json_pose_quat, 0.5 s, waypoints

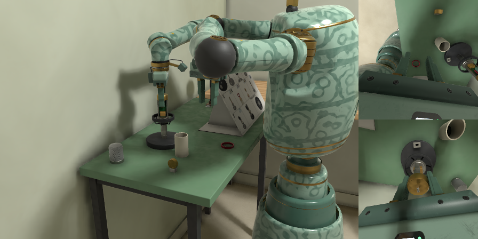R 526 79 166, 0 -1 -100, -22 98 -1, 40. L 325 218 220, 1 0 -100, 90 -43 1, 37. Base. Camera 124 1264 528, 26 -91 -33, -96 -26 -3
{"right": {"position": [0.526, 0.079, 0.166], "rotation": [0.001, -0.111, 0.994, -0.003], "gripper": 0.040}, "left": {"position": [0.325, 0.218, 0.220], "rotation": [0.002, 0.844, 0.536, 0.004], "gripper": 0.037}, "base": [0.000, 0.000, 0.000]}

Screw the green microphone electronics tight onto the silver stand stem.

{"right": {"rotation": [0.001, 0.397, 0.918, 0.000], "gripper": 0.031}}
